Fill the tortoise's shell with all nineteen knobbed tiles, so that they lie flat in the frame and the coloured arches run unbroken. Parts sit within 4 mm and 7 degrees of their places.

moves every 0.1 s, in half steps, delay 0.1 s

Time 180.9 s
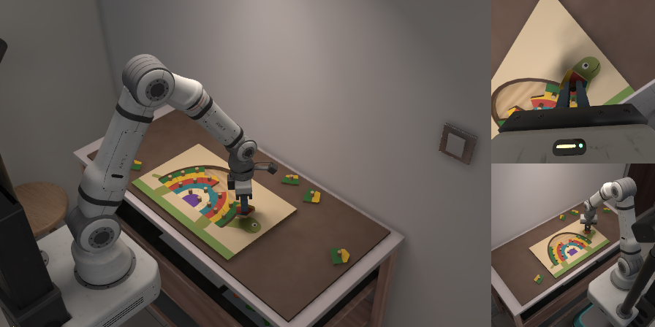C540 R488800561501600499504499400011e438669532

R432500625502582500500
R440502610502572500500
R452502590502560500500
R471504560502540500500
R484506532502522502500
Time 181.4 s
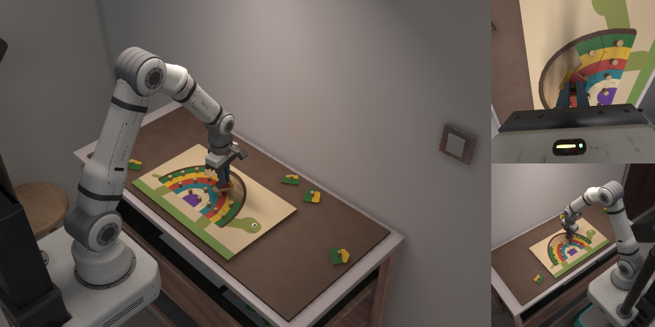C540 R471800592500600499437500422011e431672546

R495506511
hold
hold
hold
hold
R500500500
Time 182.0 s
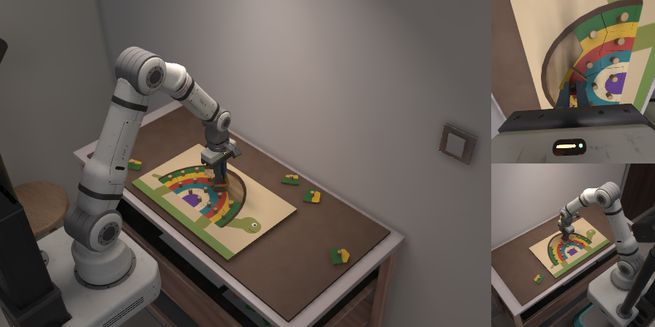C540 R469801596500600500430500429011e431673548

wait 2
R500510502
R498520502
R498528502
R498530502
R498526500
R496522498
